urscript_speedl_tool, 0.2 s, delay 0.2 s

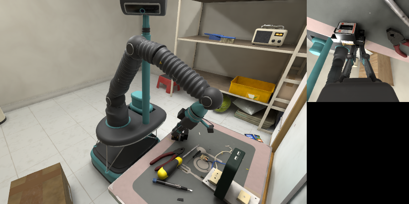R 110 444 512, -40 88 26, -28 16 -95, 8. Camera 477, 1 49 87, 100 -3 0

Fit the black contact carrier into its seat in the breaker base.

speedl(in_tool([0.004, 0.001, 0.005, -0.25, 0.01, 0.13]), a=5)
rq_move(255)
